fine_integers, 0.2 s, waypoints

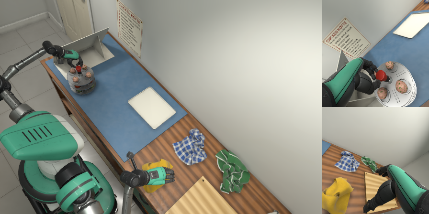R 378 -387 304, 21 -11 -97, 88 -41 24, 96, tips 15 -12 123, 21 106 124, 4 106 125, -13 107 122, -28 104 102. L 440 491 222, 2 -1 -100, -99 14 -2, 14, tips 16 -35 123, 23 -73 126, 6 -55 122, -10 -41 58, -21 -40 52. Base. Camera 116 -485 1354, 42 31 -85, 74 -66 13
37843,-38676,30409,24708,15762,1819,9600,1496,-1198,12308,2111,10565,12424,396,10619,12530,-1253,10669,12163,-2814,10436,10223,44023,49127,22191,-20468,23681,-295,1383,1565,-3539,12277,2312,-7334,12620,611,-5509,12164,-962,-4074,5773,-2132,-4042,5205,0,0,0

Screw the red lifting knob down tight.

37824,-38728,30392,24711,15760,1823,9600,1493,-1193,12310,2112,10562,12425,393,10616,12531,-1256,10666,12164,-2816,10434,10224,44034,49030,22154,-18928,25036,-226,11,1730,-4915,11823,2212,-5534,12220,610,-5382,12138,-1062,-4174,5673,-2104,-4062,5173,3,1,-2
